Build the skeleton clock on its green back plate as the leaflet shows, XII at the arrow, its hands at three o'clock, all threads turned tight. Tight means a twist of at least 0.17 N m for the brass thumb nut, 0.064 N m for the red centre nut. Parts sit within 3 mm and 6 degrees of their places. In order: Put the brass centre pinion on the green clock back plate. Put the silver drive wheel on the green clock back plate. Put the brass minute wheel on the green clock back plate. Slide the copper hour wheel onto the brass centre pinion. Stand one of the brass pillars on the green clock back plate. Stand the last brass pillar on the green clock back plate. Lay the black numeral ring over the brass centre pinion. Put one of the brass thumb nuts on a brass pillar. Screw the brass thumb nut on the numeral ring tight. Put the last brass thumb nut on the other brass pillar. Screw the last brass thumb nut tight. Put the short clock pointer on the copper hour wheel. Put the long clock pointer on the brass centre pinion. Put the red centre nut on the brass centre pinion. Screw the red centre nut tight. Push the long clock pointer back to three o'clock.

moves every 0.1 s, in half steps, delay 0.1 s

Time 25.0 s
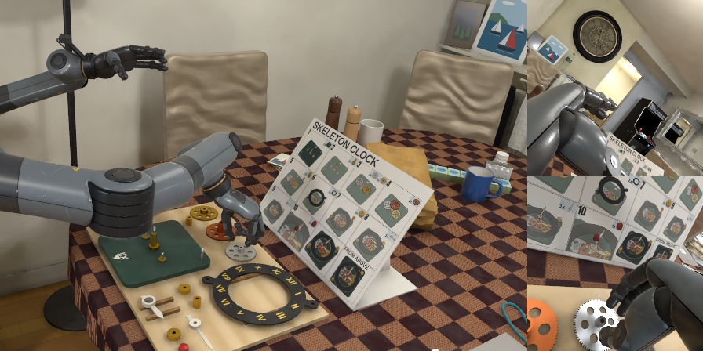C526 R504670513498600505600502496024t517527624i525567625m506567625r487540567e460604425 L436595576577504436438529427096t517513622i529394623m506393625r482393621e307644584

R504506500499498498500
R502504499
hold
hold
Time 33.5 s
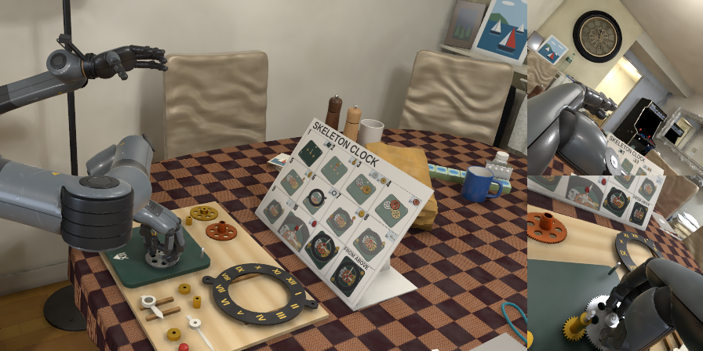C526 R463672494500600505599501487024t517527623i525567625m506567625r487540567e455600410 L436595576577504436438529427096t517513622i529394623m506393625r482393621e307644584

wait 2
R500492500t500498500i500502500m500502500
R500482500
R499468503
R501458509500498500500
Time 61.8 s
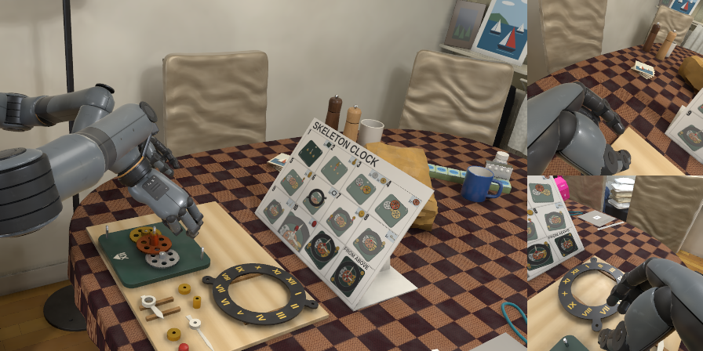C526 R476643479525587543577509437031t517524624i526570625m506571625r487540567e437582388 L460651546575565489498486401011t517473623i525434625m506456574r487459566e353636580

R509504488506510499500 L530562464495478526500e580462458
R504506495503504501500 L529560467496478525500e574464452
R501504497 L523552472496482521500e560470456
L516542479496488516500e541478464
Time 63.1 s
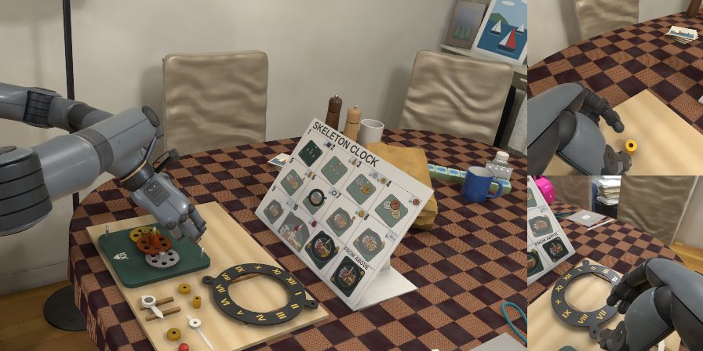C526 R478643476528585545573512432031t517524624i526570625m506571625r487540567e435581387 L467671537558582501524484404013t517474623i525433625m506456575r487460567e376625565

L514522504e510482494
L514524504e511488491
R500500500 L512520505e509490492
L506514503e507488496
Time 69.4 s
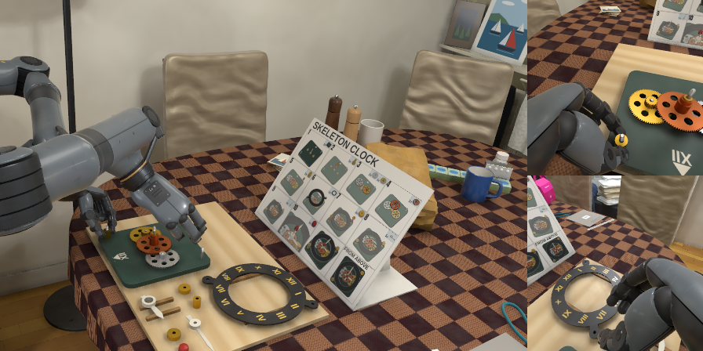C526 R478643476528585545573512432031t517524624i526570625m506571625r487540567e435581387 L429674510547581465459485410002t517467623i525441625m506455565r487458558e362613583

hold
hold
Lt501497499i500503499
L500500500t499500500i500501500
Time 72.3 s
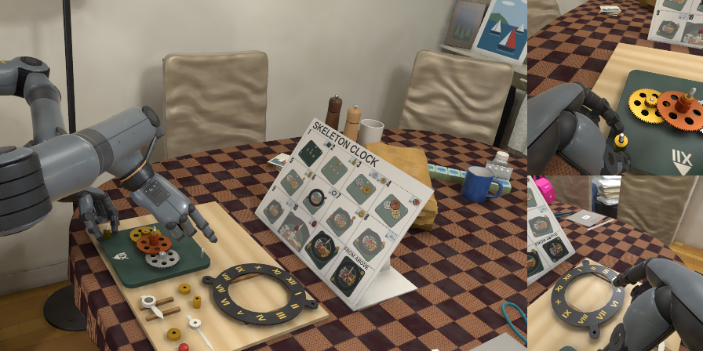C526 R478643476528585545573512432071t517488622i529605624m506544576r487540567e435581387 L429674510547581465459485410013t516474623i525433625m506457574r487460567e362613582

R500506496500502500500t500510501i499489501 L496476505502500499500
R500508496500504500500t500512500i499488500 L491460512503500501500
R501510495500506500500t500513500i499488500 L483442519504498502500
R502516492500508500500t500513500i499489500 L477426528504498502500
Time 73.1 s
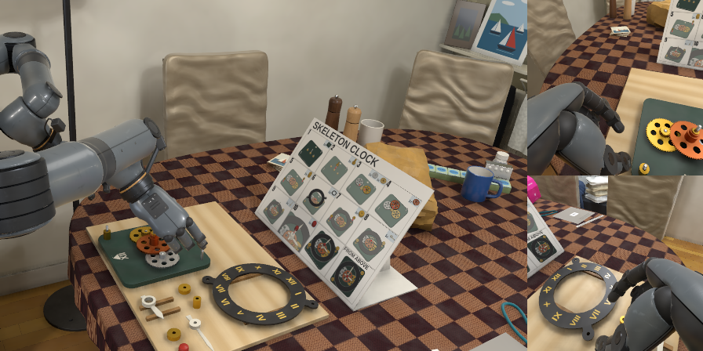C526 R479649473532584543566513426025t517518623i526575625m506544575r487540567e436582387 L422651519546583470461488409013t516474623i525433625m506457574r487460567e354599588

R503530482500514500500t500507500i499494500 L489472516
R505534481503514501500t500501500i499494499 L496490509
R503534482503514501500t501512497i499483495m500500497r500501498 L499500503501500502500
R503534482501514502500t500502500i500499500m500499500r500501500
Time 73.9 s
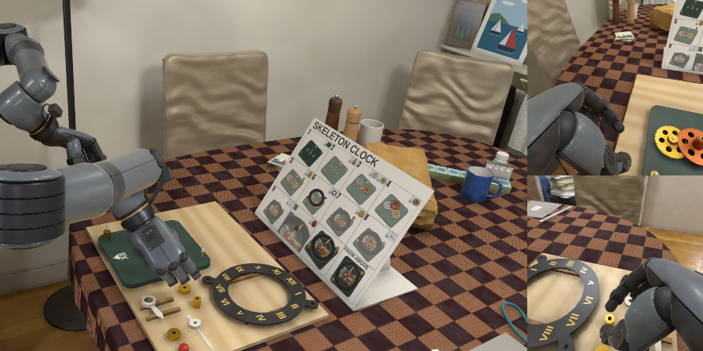C526 R481663465539584537549515414009t517528623i525563624m506544574r487540566e439587389 L420646522545585471462489408013t516474623i525433625m506457574r487460567e349594590

R504528486500510500500
R502524487500510500500
R501520490500508500500
R502518492500506500500
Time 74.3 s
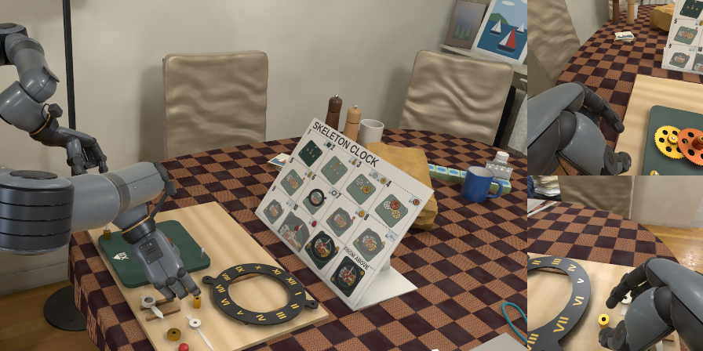C526 R481669462542584534542516411013t517525624i525566625m506544575r487540567e441589390 L420646522545585471462489408013t516474623i525433625m506457574r487460567e349594590

R501516495500504500500
R501510497
R499506498500502500500
R499504498
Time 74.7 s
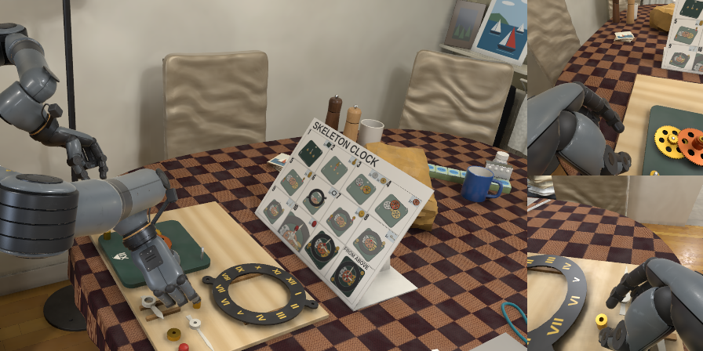C526 R482672461543584533540516410013t517525624i525566625m506544575r487540567e442591390 L420646522545585471462489408013t516474623i525433625m506457574r487460567e349594590

R499504498
hold
hold
hold
R503502501
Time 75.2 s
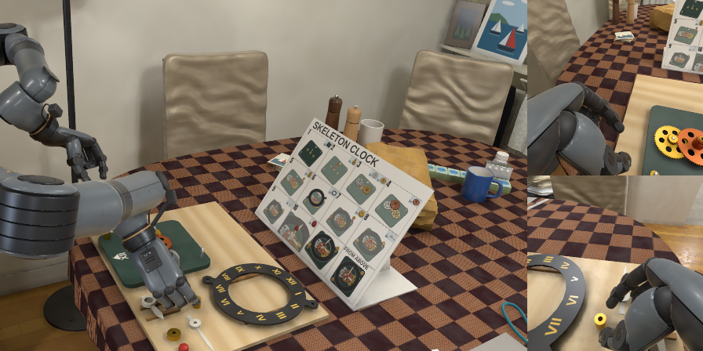C526 R482672461543584533539516409013t517525624i525566625m506544575r487540567e442591391 L420646522545585471462489408013t516474623i525433625m506457574r487460567e349594590

R505506501
R506514503
R508518505
R508516505
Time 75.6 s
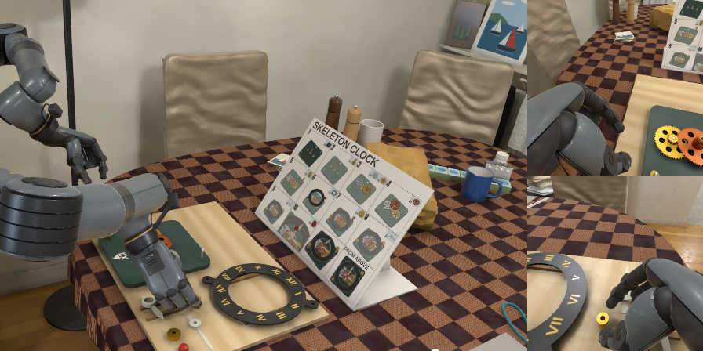C526 R483675461543584533539516409013t517525624i525566625m506544575r487540567e443592391 L420646522545585471462489408013t516474623i525433625m506457574r487460567e349594590

R508514502
R505510501
R504506502
hold
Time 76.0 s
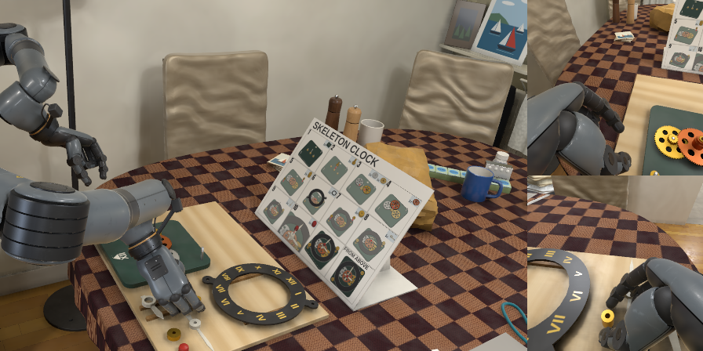C526 R484677462543584533539516409013t517525624i525566625m506544575r487540567e444594392 L420646522545585471462489408013t516474623i525433625m506457574r487460567e349594590

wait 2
Rt500506500i499497500
hold
Rt500506500i499496500
Rt500505500i499496500
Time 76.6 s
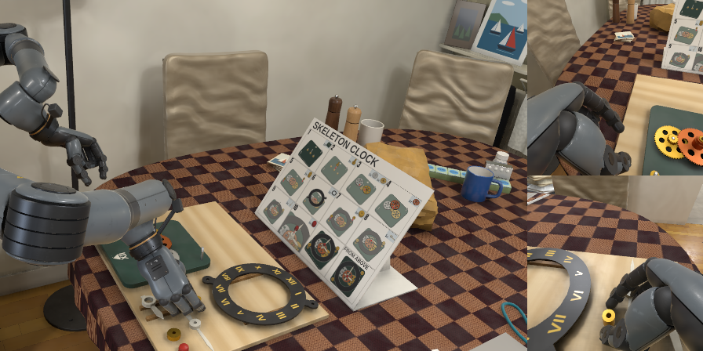C526 R484677462543584533539516409008t517529624i525564625m506544575r487540567e444595393 L420646522545585471462489408013t516474623i525433625m506457574r487460567e349594590

Rt500505500
Rt500505500i499496500
Rt501502499i500498499
Rt501506498i499494498m500500497r500500498
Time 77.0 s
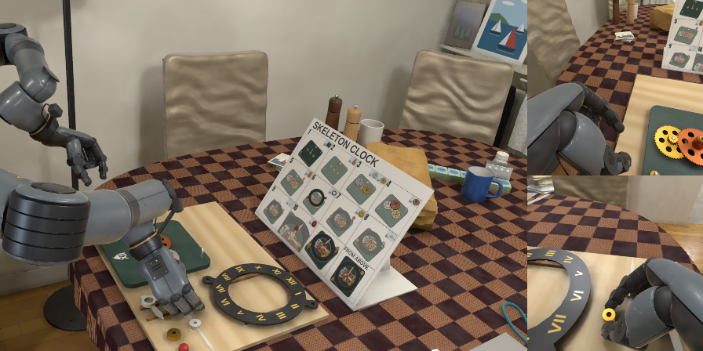C526 R484677462543584533539516409003t516533624i525562625m506544575r487540567e444595393 L420646522545585471462489408013t516474623i525433625m506457574r487460567e349594590

Rr500500497
Rt501507498i500494498m500500497
Rm500500497r500500497
R500498500m500500497r500500497
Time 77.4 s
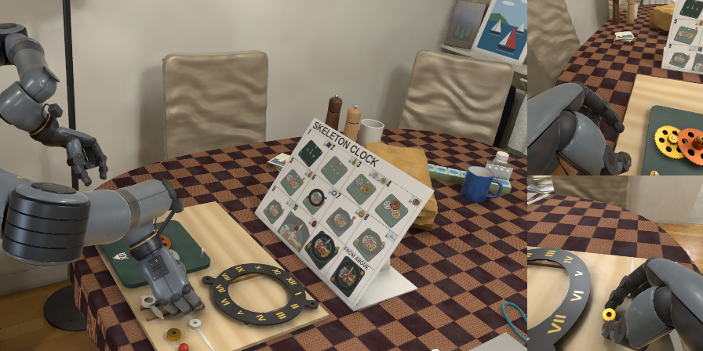C526 R484677462543584533539516409002t516534623i525561625m506544572r487540564e444595393 L420646522545585471462489408013t516474623i525433625m506457574r487460567e349594590

R500494500m500500497
R500490500m500500497r500500497
R499484505502498499500
R497478515502494499500m500500497r500501498
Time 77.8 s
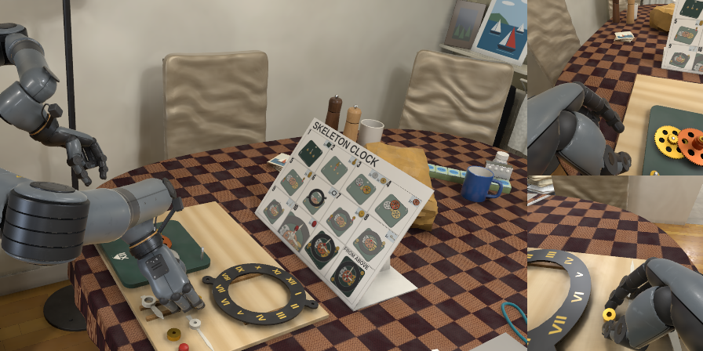C526 R485676462543584533539516409002t516534623i525561624m506544568r487541561e444594392 L420646522545585471462489408013t516474623i525433625m506457574r487460567e349594590

R499472533500488500500
R500468551500480500500
R498468568500474500500
R498470580500468500500
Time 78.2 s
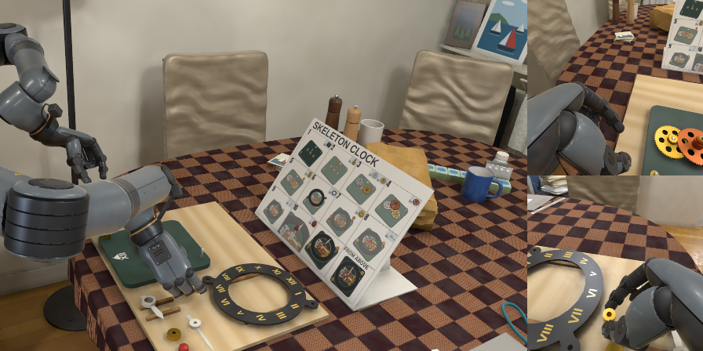C526 R484671469540584538547516413002t516534623i525561624m506544565r487541559e445594393 L420646522545585471462489408013t516474623i525433625m506457574r487460567e349594590

R497472585500466500500e523506535
R499474584500468500500
R499480573500472500500
R498490557500478500500
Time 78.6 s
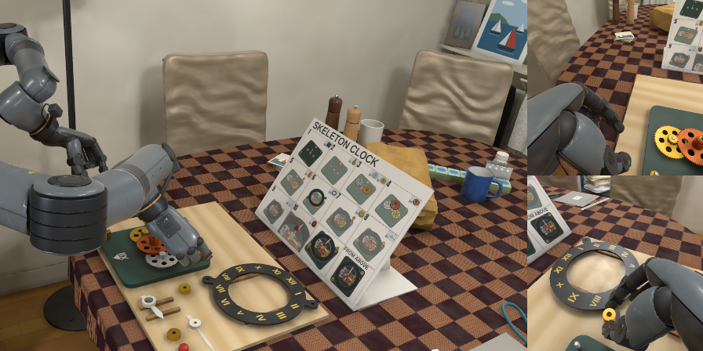C526 R483665487530584546566516427002t516534623i525561624m506544565r487541559e450595400 L420646522545585471462489408013t516474623i525433625m506457574r487460567e349594590

R499496538502484499500
R499502519
R500504507500496500500
hold
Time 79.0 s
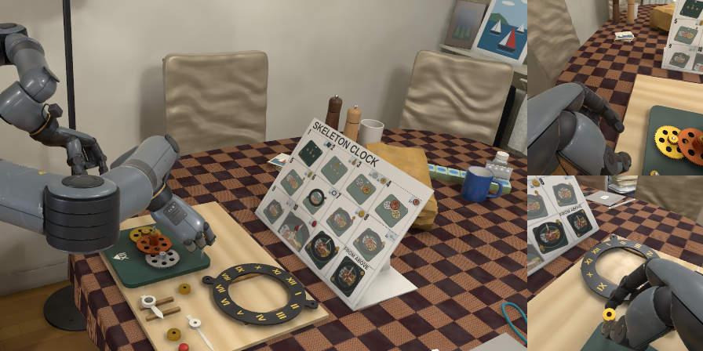C526 R483663496524583549575516435002t516534623i525561624m506544565r487541559e452597404 L420646522545585471462489408013t516474623i525433625m506457574r487460567e349594590

hold
R499500498
hold
R500500500501500502500
R500502500
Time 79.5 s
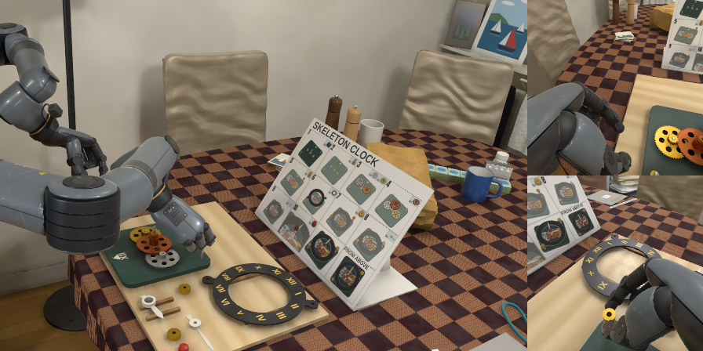C526 R483664496524584549575516436002t516534623i525561624m506544565r487541559e452597404 L420646522545585471462489408013t516474623i525433625m506457574r487460567e349594590

R500504500501500502500
R500506500502500503500
R500508500
R500508500
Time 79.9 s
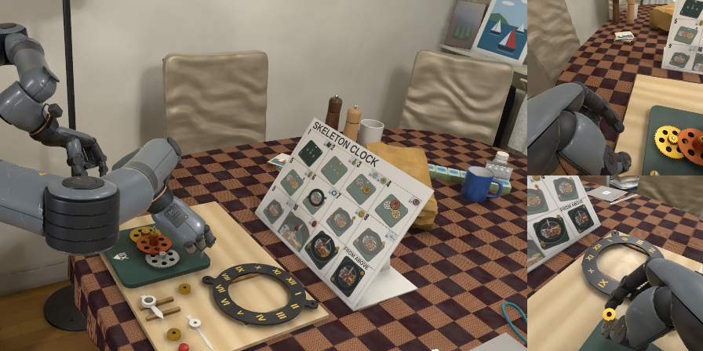C526 R483665496522584550575519436002t516534623i525561624m506544565r487541559e452597404 L420646522545585471462489408013t516474623i525433625m506457574r487460567e349594590

R498506501
R500504500
R500502500
hold
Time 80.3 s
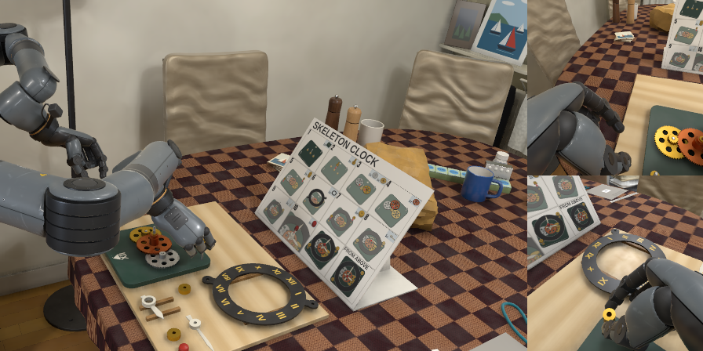C526 R483666496522584550575519436002t516534623i525561624m506544565r487541559e452598404 L420646522545585471462489408013t516474623i525433625m506457574r487460567e349594590

hold
R500504500
R500512500
R498520501
R498524501
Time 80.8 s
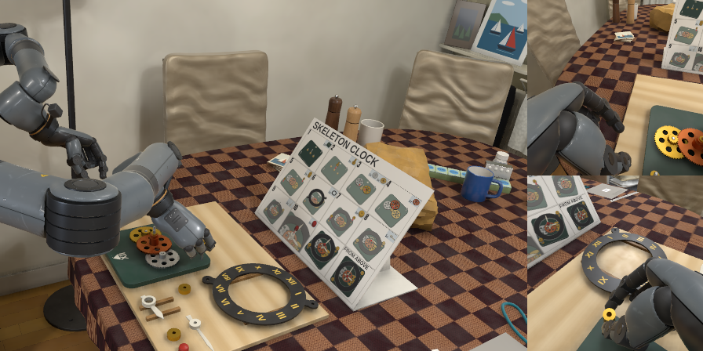C526 R483668496522584550575519436002t516534623i525561624m506544565r487541559e452599404 L420646522545585471462489408013t516474623i525433625m506457574r487460567e349594590

R500524500
R500522500
R500516500
R500508500
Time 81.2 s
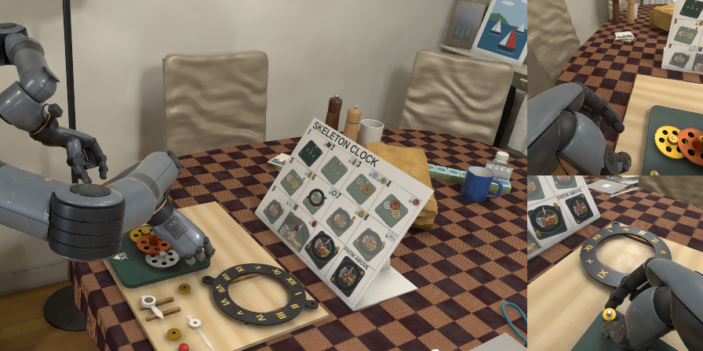C526 R483673496522583550575519436002t516534623i525561624m506544565r487541559e453601405 L420646522545585471462489408013t516474623i525433625m506457574r487460567e349594590

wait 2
Rt501504499i499495499r500501499
Rt501501500i500498500r500500499
Rt500499500i500501500r500499500
Rt500499500i500501500r500499501
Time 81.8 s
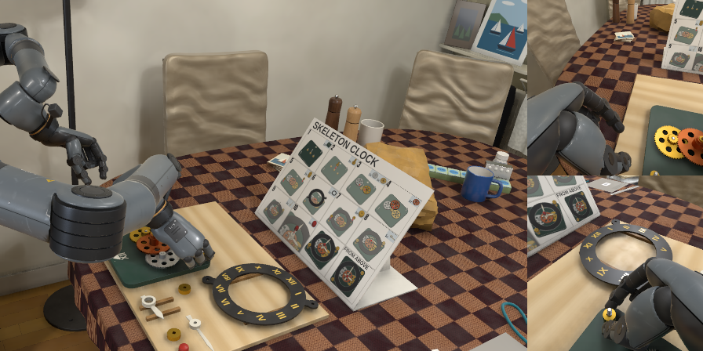C526 R483674496522583550575519436003t516533624i525561625m506544565r487542558e453602405 L420646522545585471462489408013t516474623i525433625m506457574r487460567e349594590

Rt500498500i500502500
Rt500498500i500502500
Rt500494500i500505500m500500502r500500501
Ri500504500m500500505r500500504
Ri500502500m500500506r500499505
Rt501498500m500500506r500499505
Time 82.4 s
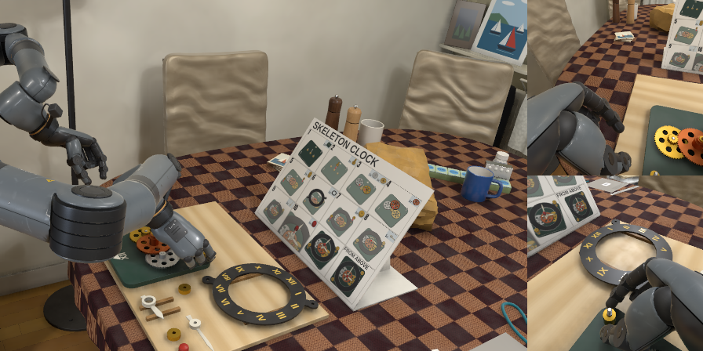C526 R483674496522583550575519436011t516528624i525566625m506544567r487541560e453602405 L420646522545585471462489408013t516474623i525433625m506457574r487460567e349594590

Rm500500505r500500504
hold
R499498498
hold
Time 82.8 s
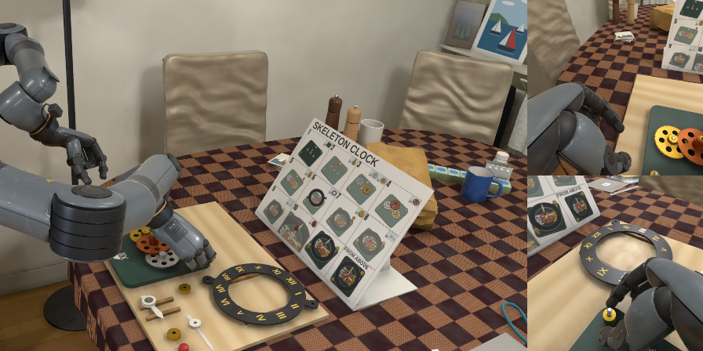C526 R483674497522583550575519436013t517526624i525567625m506544574r487540566e453602405 L420646522545585471462489408013t516474623i525433625m506457574r487460567e349594590

hold
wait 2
R500502500e501496502 L500502500e502502499
Re502492503 Le503496498
Re503488505 Le504490500
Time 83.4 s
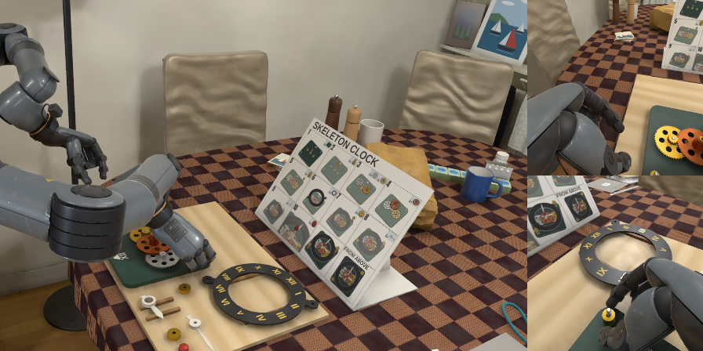C526 R483674496522584550575519436013t517526624i525567625m506544574r487541566e453601405 L420646522545585471462489408013t516474623i525433625m506457574r487460567e349594590

Re504484507 Le504486500
Re504482507 Le503484501
Re502482508 Le505484497
Re502484508 Le504484500
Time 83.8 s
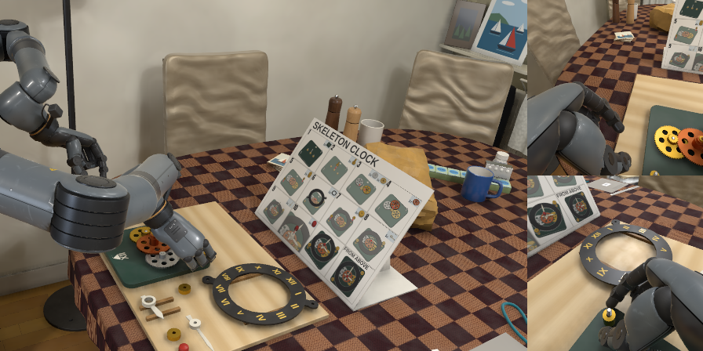C526 R483674496522583551575519436013t517526624i525567625m506544574r487541566e454598407 L420646522545585471461489408013t516474623i525433625m506457574r487460567e350592590

Re502482508 Le504482500
Re503478510 Le503478498
Re503480510 Le503480498
Re502484508 Le503484498
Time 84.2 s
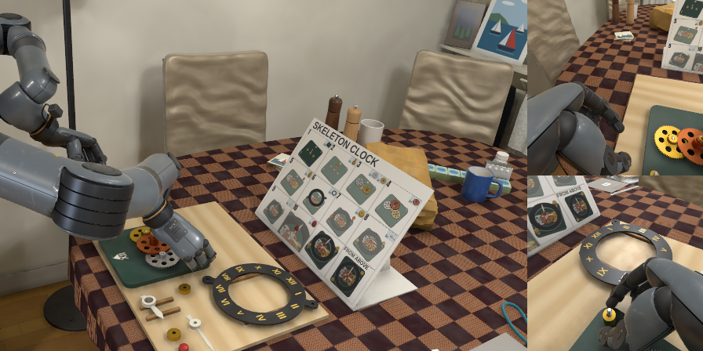C526 R483674496522583551575519436013t517526624i525567625m506544574r487541566e454594408 L420646522545585471461489408013t516474623i525433625m506457574r487460567e351587590

Re501486506 L500498500e503488498
R500498500e500488504 Le502490499
Re500492504
hold
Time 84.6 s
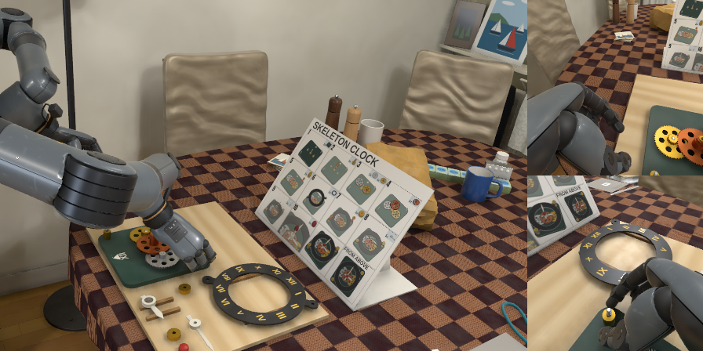C526 R483674496522583551574519436013t517526624i525567625m506544574r487541566e455591410 L420646522545585471461489408013t516474623i525433625m506457574r487460567e351585589

hold
hold
hold
R500496500
R500492500
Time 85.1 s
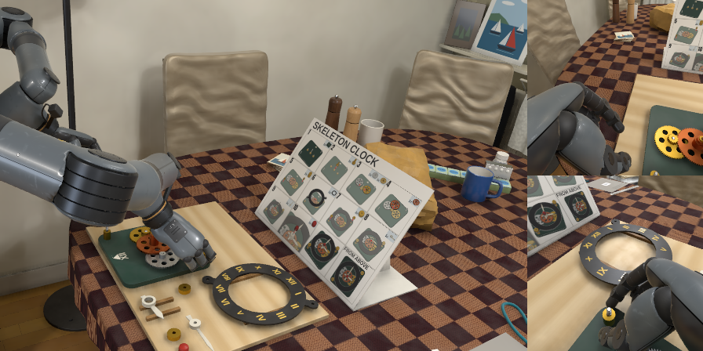C526 R483674496522583551574519436013t517526624i525567625m506544574r487541566e455590410 L420646522545585471462489408013t516474623i525433625m506457574r487460567e351584589

R500486500
R500476500
R499466498498498501500
R503464494496494500500
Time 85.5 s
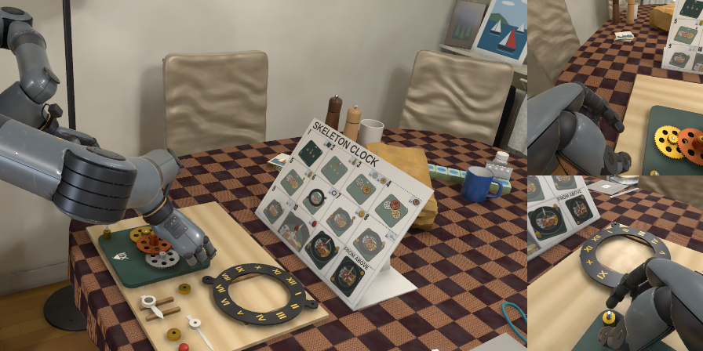C526 R483671496522583551575519436013t517526624i525567625m506544574r487541566e455589409 L420646522545585471462489408013t516474623i525433625m506457574r487460567e351584589

R508466490493488500500
R511474487489482502500
R514484480487478501500
R516492476484474500500
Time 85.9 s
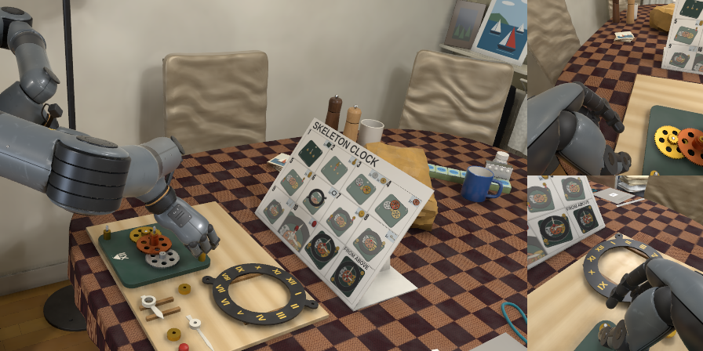C526 R484664494517586548580516442013t517526624i525567625m506544574r487541566e453583406 L420646522545585471462489408013t516474623i525433625m506457574r487460567e351584589

R516494476484472500500
R516496476484472500500
R515500477484476500500
R512504481486480499500
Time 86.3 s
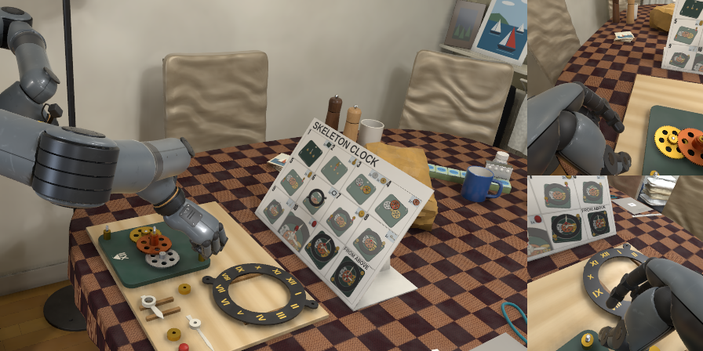C526 R487663489509591540590510458013t517526624i525567625m506544574r487541566e451578401 L420646522545585471462489408013t516474623i525433625m506457574r487460567e351584589

R508506486490484499500
R505508492496490500500
R502508496
R500506500498500501500
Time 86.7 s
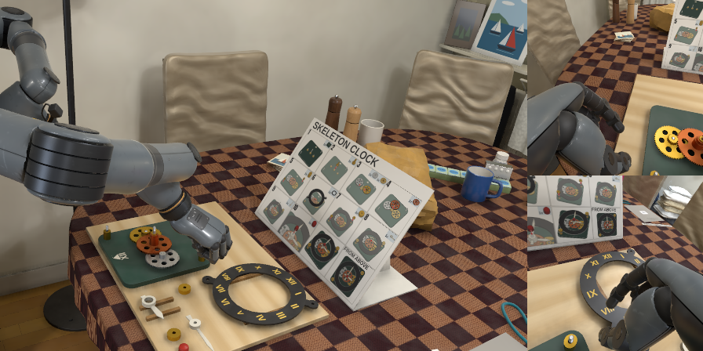C526 R489664486505594534595507468013t517526624i525567625m506544574r487541566e450577399 L420646522545585471462489408013t516474623i525433625m506457574r487460567e351584589

hold
hold
hold
Rt500499500i500502501m500500501
Rt499491502i501512503m500501512
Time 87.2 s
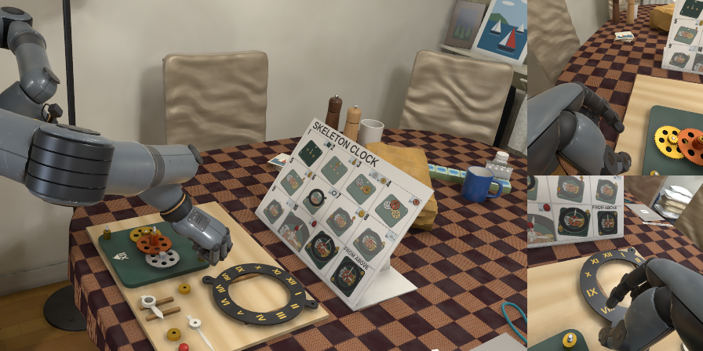C526 R489665486504594533595507468013t517526624i525567625m506544575r487541566e450577400 L420646522545585471462489408013t516474623i525433625m506457574r487460567e351584589

Rt499477502i502524502m500511532
Rt500470499i503533498m500539545
Rt501471496m500560535
Rt501481496i502516496m500545517
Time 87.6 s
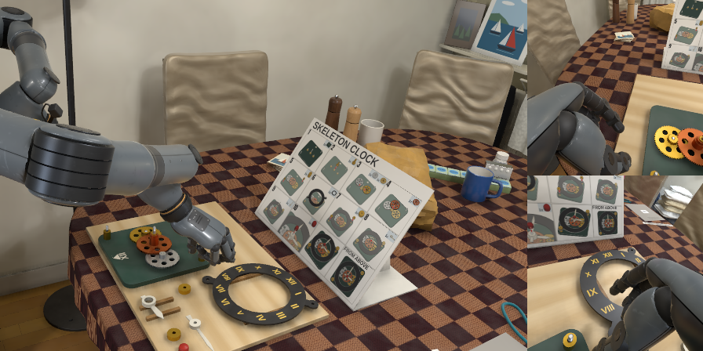C526 R489665486504594533595507468064t516501625i528596626m506566617r487541566e450577400 L420646522545585471462489408013t516474623i525433625m506457574r487460567e351584589

Rm500528502
Ri500503499m500511500
hold
hold
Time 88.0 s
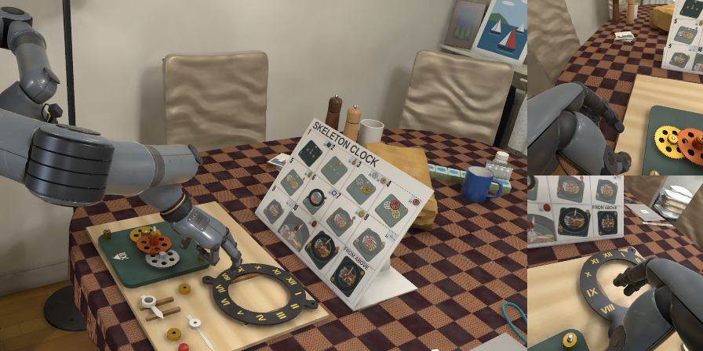C526 R489665486504594533595507468096t517487622i529606623m506606625r487541566e450577400 L420646522545585471462489408013t516474623i525433625m506457574r487460567e351584589

hold
R501500497500496500500t500505501i500499500m500499499
R503502494497494499500t500513502i499494502m500493500
R507504489491488501500t500518502i499489501m500488500
R511506484488482500500t500515501i499486501m500488500
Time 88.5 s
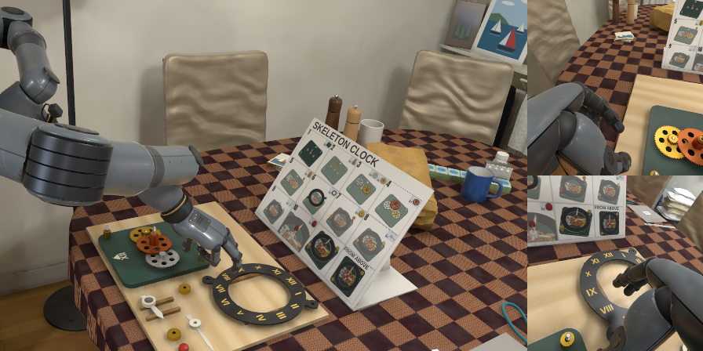C526 R490665485503595532596506472091t517496623i529603625m506603625r487541566e450577399 L420646522545585471462489408013t516474623i525433625m506457574r487460567e351584589

R514506480486476499500t500511500i499490500m500488500
R515508475481472499500i499490500m500488500
R517510474481470499500t500508500i499490500m500488500
R515512475482472501500i499490500m500494500
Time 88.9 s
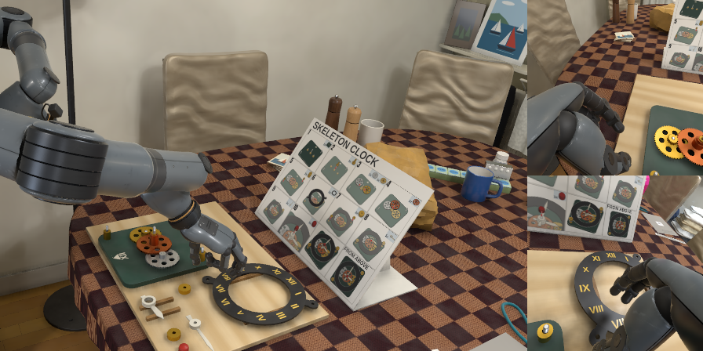C526 R493667480499598520599504490061t517509624i527587625m506587625r487541566e449576398 L420646522545585471462489408013t516474623i525433625m506457574r487460567e351584589

R515512475482472501500i500497500m500495500
R515512477484472500500t500499500m500499500
R512514481487478498500t500505499i500498499m500496499r500500499
R508514486490484499500t499500500m500498500r500499500
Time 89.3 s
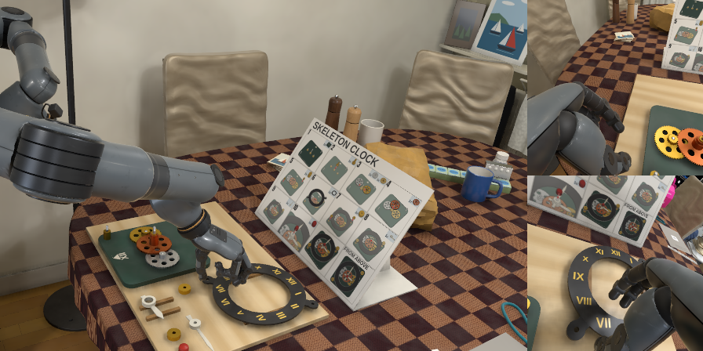C526 R496670475496600507599504510051t517514624i527581625m506581625r487541566e448575396 L420646522545585471462489408013t516474623i525433625m506457574r487460567e351584589

R505512492493490500500t500505500m500497500
R501510497t500499500m500500501r500500501
R500506500t500499500
R500502500500500500500m500501500
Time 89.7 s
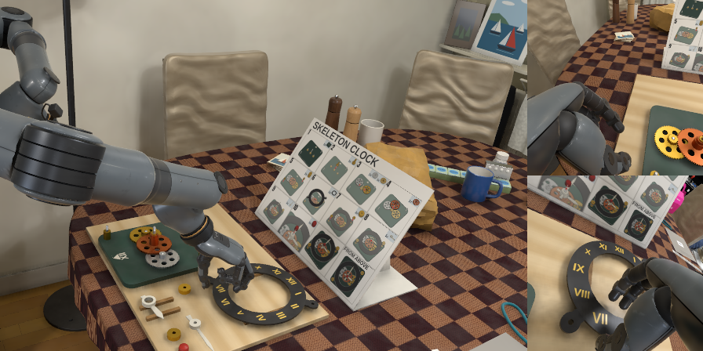C526 R497673473496600503599504516046t517516624i526579624m506579625r487540567e448575397 L420646522545585471462489408013t516474623i525433625m506457574r487460567e351584589

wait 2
R500504500
R500510500
R500518500
R501522502
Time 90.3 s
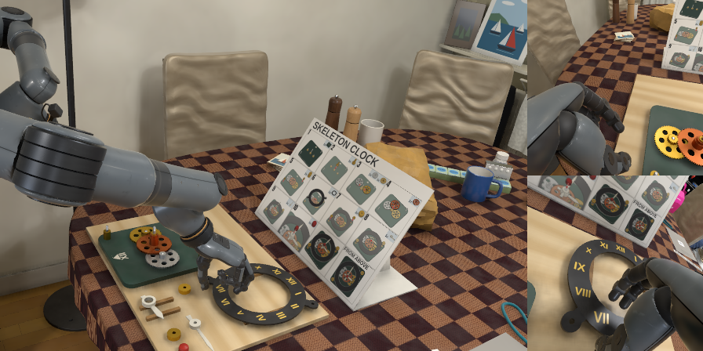C526 R497674473496600503599504516048t517515624i526579624m506579625r487540567e448576397 L420646522545585471462489408013t516474623i525433625m506457574r487460567e351584589

R499516503
R498510501
hold
R499502498
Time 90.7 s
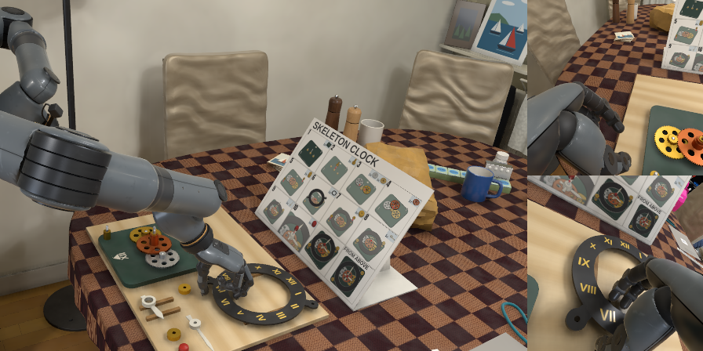C526 R497677474496600503599504516047t517515624i526579624m506579624r487540567e449578398 L420646522545585471462489408013t516474623i525433625m506457574r487460567e351584589

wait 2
Rt500505500i500495500m500495500
hold
Rt500505500
Rt500504500i500496500m500495500
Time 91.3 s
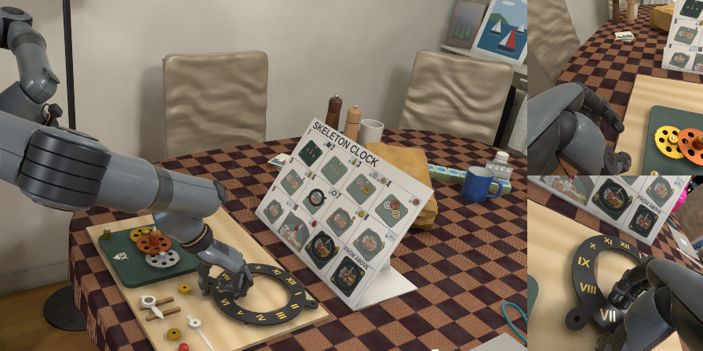C526 R497677474496600503599503516042t517518624i526575624m506577624r487540567e449578398 L420646522545585471462489408013t516474623i525433625m506457574r487460567e351584589

Rt500504500i500496500m500495500
Rt500504500m500495500
Rt500504500i500496500m500495500
Rt500504500m500495500
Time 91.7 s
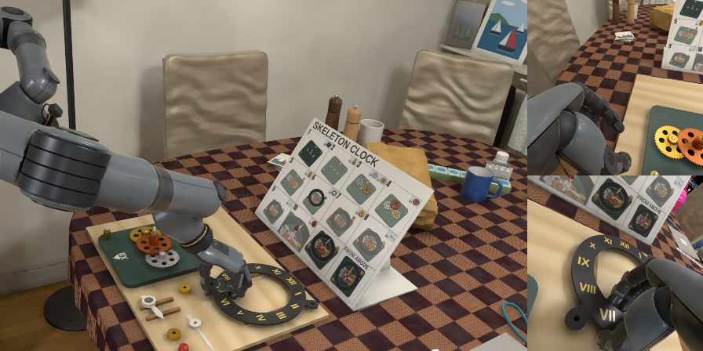C526 R497677473496600503599503516033t517523624i526571624m506573625r487540567e449578398 L420646522545585471462489408013t516474623i525433625m506457574r487460567e351584589

Rt500499500i500501500m500495500
Rt500499500m500495500
Rm500495500
Rm500494500
Rt501514497i500495499m500494498r500500499
